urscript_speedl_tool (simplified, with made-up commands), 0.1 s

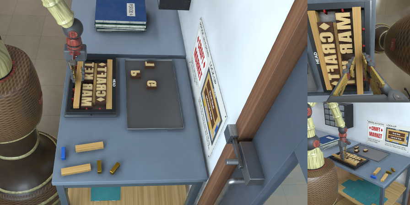R -246 1135 1072, 0 100 0, -100 -1 -7, 24. Base. Camera 1197, 7 77 64, 100 -9 0

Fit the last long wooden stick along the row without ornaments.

speedl(in_tool([0.015, -0.001, 0.018, 0.00, 0.00, 0.00]), a=5)
rq_move(226)
set_base([0.000, 0.000, 0.00])
